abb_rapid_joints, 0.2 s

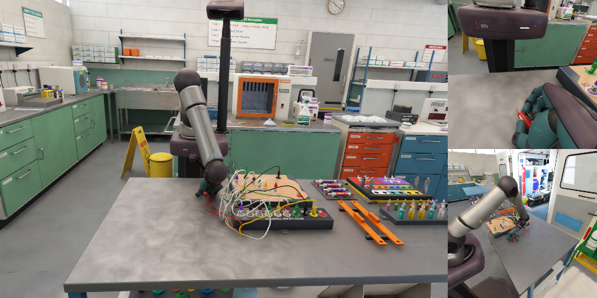R joints 2 59 20 88 -10 84 -121, 384 45 -3, -27 -45 -85, -89 46 3, 5, tips 18 33 105, 18 62 107, 6 44 69, -10 40 63, -21 39 57. Torso joints 700. Base. Camera 1384 43 506, -95 9 -30, 7 100 5
MoveAbsJ [2.5,58.5,19.7,88.5,-9.8,84.2,-120.9], vmax, fine, tool0;
g_MoveTo 5.1;
Set_thumb [18.2,32.5,105.4];
Set_index [18.0,61.7,106.5];
Set_middle [6.1,43.6,69.0];
Set_ring [-10.0,40.2,63.2];
Set_little [-20.9,39.0,57.1];
Set_torso [700.2];
Set_base [0.0,0.0,0.0];

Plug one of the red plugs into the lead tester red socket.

MoveAbsJ [2.3,58.9,19.5,88.2,-9.8,84.3,-120.7], vmax, fine, tool0;
g_MoveTo 0.0;
Set_thumb [18.2,40.5,102.4];
Set_index [19.1,54.7,104.5];
Set_middle [6.1,43.6,66.1];
Set_ring [-10.0,40.2,60.2];
Set_little [-19.9,39.0,54.1];
Set_base [0.0,-0.1,0.0];
